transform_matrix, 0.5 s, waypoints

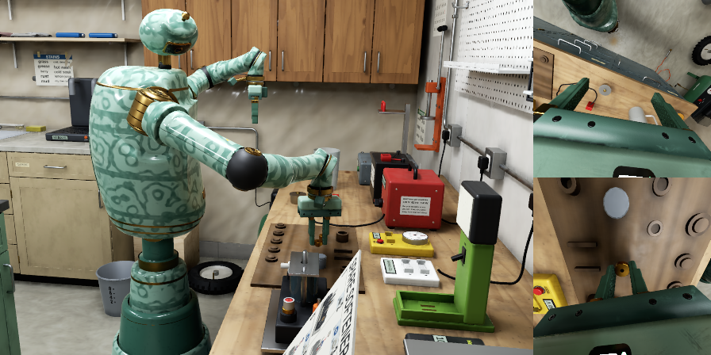R 475 -215 48, 0 -1 -100, -100 -7 0, 24. L 309 341 310, 0 0 -100, 0 100 0, 110. Base. Camera 276 -1489 542, 4 97 -24, 100 -4 1
right matrix: 0.068 -0.998 0.004 0.475 -0.998 -0.068 -0.005 -0.215 0.005 -0.004 -1.000 0.048; gripper: 0.024
left matrix: -1.000 -0.001 -0.001 0.309 -0.001 1.000 0.000 0.341 0.001 0.000 -1.000 0.310; gripper: 0.110
base: 0.000 0.000 0.000

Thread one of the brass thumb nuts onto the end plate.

right matrix: 0.418 -0.909 0.003 0.467 -0.909 -0.418 -0.004 -0.249 0.005 -0.001 -1.000 0.096; gripper: 0.014
left matrix: -1.000 -0.001 -0.001 0.309 -0.001 1.000 0.001 0.341 0.001 0.001 -1.000 0.310
